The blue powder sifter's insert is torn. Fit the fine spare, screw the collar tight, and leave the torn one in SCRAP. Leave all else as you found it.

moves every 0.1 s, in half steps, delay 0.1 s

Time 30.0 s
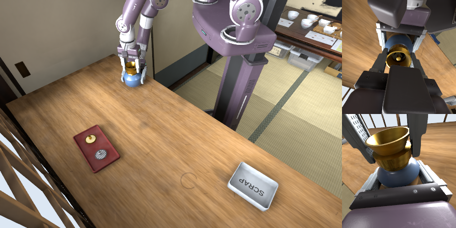C548 R449665454487528405401500514093e484587517 L452653460500600500598500479060e494540452

L502498498500454500490
L502498500500414500500
L502498500500394500500
L502498498502390500500
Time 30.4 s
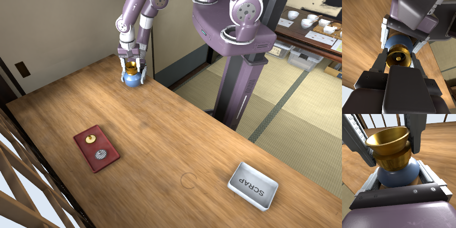C548 R449665454487528405401500514093e484587517 L452653460500600500598500522060e494540452

L502498498502390500500
L504498500502392500500
L504498500502392500500
L504498500502390500500
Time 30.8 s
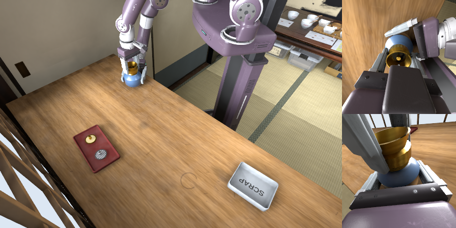C548 R449665454487528405401500514093e484587517 L451653460500600500551500586060e494540452

L504498500502390500500
L504498500502390500500
L504498500502390500500
L504498500502390500500
